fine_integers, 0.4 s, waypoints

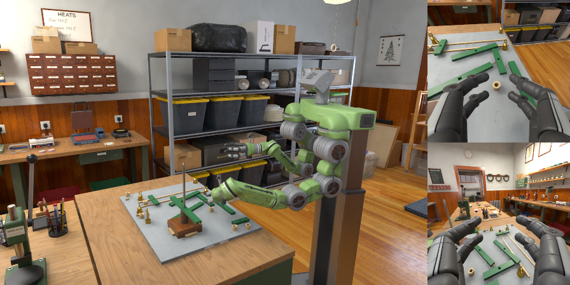R 474 -144 306, 100 0 1, 0 -100 0, 60, tips 18 -38 147, 18 38 146, -18 38 147, -18 -38 147. L 575 34 114, 12 -83 -54, -99 -15 0, 35, tips 18 26 147, 18 -25 147, -18 -26 146, -18 26 146. Base. Camera 801 1353 749, -16 -95 -25, -99 16 0
47418,-14438,30585,-22146,74,-22261,5966,1830,-3777,14693,1842,3788,14642,-1842,3774,14679,-1842,-3803,14663,57480,3393,11441,17564,-15126,9524,3454,1843,2555,14662,1842,-2498,14672,-1842,-2570,14642,-1842,2568,14640,0,0,0

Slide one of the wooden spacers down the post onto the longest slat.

47473,-14432,30559,-22157,33,-22271,5945,1830,-3699,14649,1842,3822,14645,-1842,3807,14682,-1842,-3844,14663,58781,-1978,8567,17248,-15377,9339,3560,1842,2567,14653,1842,-2550,14659,-1842,-2585,14657,-1842,2606,14644,0,-13,-2
